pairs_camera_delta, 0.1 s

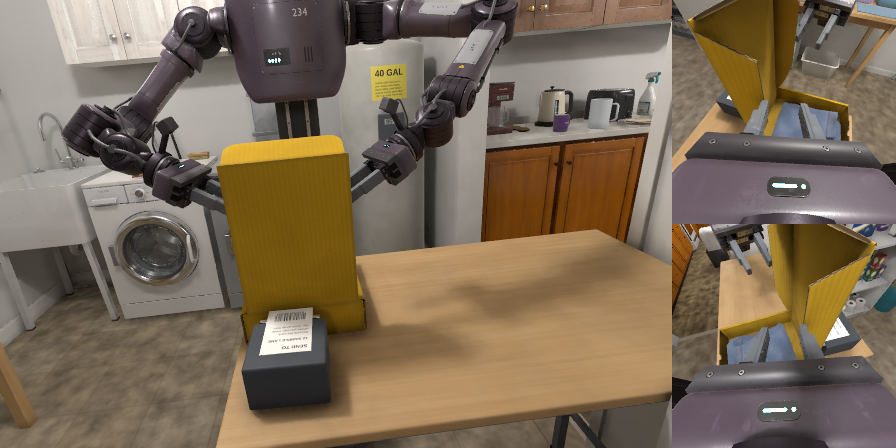R -187 -37 677, 91 42 1, -15 36 -92, 43. L 22 -60 690, -79 61 -9, -33 -30 89, 44. Base. Camera 436, -8 -93 -35

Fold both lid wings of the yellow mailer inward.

R: position x=-2 y=-1 z=+6 rotation rx=-0.7 ry=-5.6 rz=-1.3 grip=-1 | L: position x=+1 y=+0 z=+7 rotation rx=+0.8 ry=+5.9 rz=+1.4 grip=-1 | base forward=+0 left=+0 turn_left=+0.0
